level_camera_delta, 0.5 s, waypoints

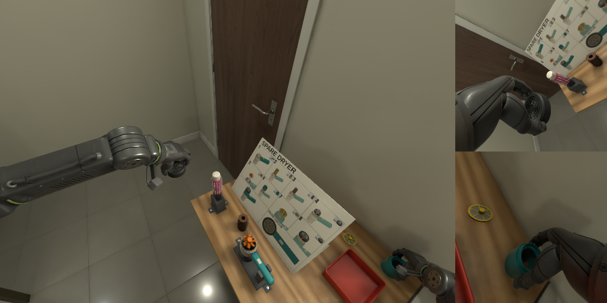R 581 717 181, 0 100 0, 53 0 85, 67, tips 13 0 105, 20 80 106, 5 79 105, -8 34 55, -18 33 50. L -157 417 367, -22 94 24, -73 0 -68, 52, tips 12 -7 105, 20 -71 106, 5 -71 105, -8 -36 47, -18 -35 42. Base. Camera 759, 0 69 72, 100 0 0

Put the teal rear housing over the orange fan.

R500500500500500500490t500504500i500493500m500492500r500500500l501500500 L500500500500500500485t501480498i499509500m500510498r500500500l500500500 B500500500
